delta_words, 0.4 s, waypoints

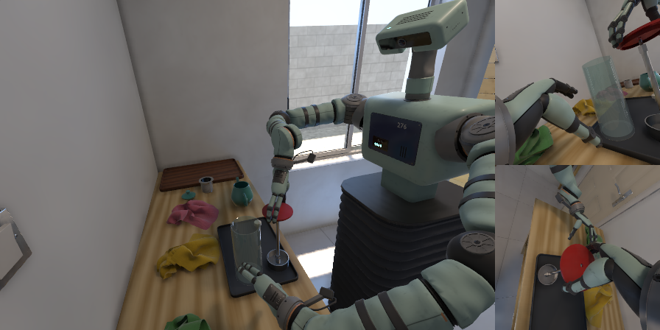R 78 384 567, 4 99 17, -44 17 -88, 81, tips 13 17 107, 18 113 87, 3 113 90. L -2 486 403, -26 60 75, 74 63 -25, 81, tips 13 10 103, 18 -89 104, 3 -90 105. Base. Camera 592, -2 39 92, 100 6 0

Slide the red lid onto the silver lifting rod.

R down 10 tipright 1 close 12t500504500i500498502m500498501 L right 0t500500500i500500500m500500500 B500500500
